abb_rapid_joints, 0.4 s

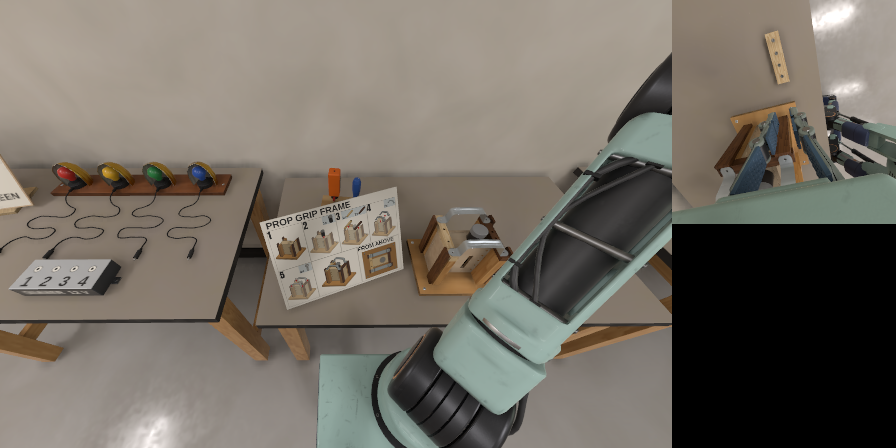R joints 45 37 -12 91 9 53 29, 353 -430 946, 0 1 -100, -100 -2 0, 22. Torso joints 369. Base. Head 0 50. Camera -3 135 1501, 64 0 -77, 0 -100 0
MoveAbsJ [44.6,37.0,-12.1,91.3,9.4,53.1,28.9], vmax, fine, tool0;
g_MoveTo 22.0;
Set_torso [368.9];
Set_base [0.0,0.0,0.0];
Set_head [0.0,50.1];

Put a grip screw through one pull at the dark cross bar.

MoveAbsJ [49.3,49.2,-11.0,84.0,11.3,47.7,24.5], vmax, fine, tool0;
